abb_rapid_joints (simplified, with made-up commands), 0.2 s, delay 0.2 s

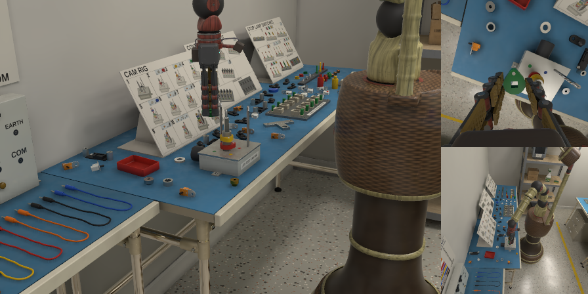R joints -46 21 27 85 1 47 24, 451 445 208, 0 1 -100, 37 -93 -1, 38. Torso joints 281. Base. Camera -187 1684 615, 41 -84 -35, -90 -44 -2
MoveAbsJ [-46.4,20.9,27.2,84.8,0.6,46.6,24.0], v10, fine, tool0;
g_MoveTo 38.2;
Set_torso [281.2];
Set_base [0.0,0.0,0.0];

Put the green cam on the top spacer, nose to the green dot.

MoveAbsJ [-42.6,13.9,29.5,92.6,-0.1,44.3,1.6], v200, fine, tool0;
g_MoveTo 29.0;
Set_base [0.0,0.2,0.0];
